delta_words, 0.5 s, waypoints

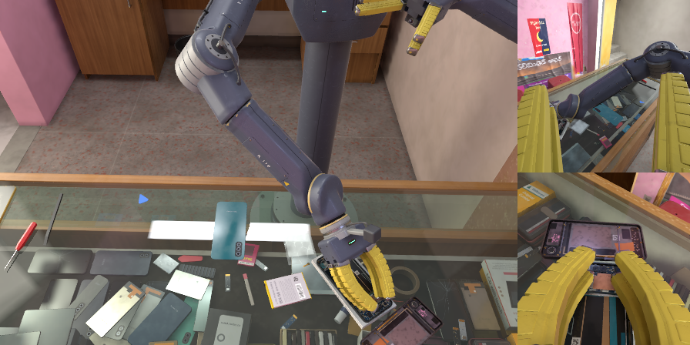R 233 758 353, 47 51 -73, -84 0 -54, 21. L 243 386 740, -76 7 -65, -64 -19 74, 110. Camera 798, 0 74 68, 100 0 0

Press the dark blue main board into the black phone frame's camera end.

R down 16 tipaway 0 close 1 L near 1
